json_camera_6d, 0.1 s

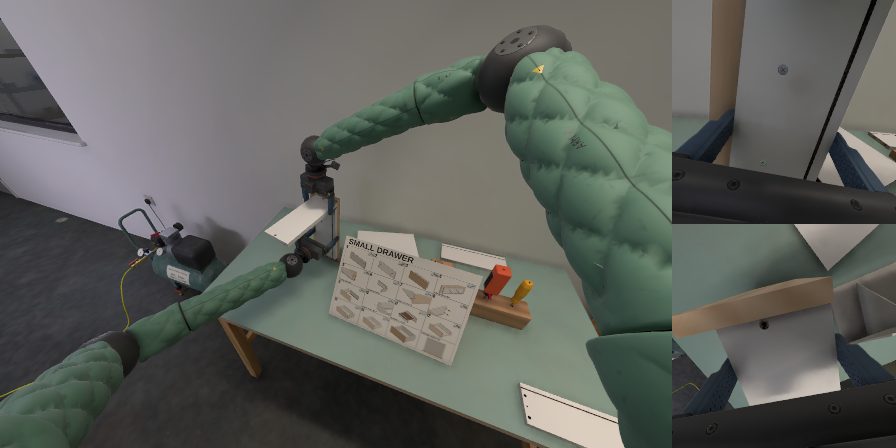R -64 -65 858, 1 77 64, 82 36 -44, 100. L -44 42 981, 57 -51 64, 82 36 -44, 100. Base. Camera 801, 0 -78 -63
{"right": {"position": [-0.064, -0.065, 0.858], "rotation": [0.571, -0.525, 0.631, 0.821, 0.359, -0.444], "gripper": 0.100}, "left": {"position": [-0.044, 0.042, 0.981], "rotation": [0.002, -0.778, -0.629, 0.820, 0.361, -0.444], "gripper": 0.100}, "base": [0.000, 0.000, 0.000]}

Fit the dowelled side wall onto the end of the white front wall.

{"right": {"position": [-0.063, -0.060, 0.862], "rotation": [0.570, -0.517, 0.638, 0.822, 0.360, -0.442], "gripper": 0.090}, "left": {"position": [-0.043, 0.042, 0.981], "rotation": [0.002, -0.778, -0.628, 0.821, 0.360, -0.444], "gripper": 0.090}, "base": [0.000, 0.000, 0.000]}
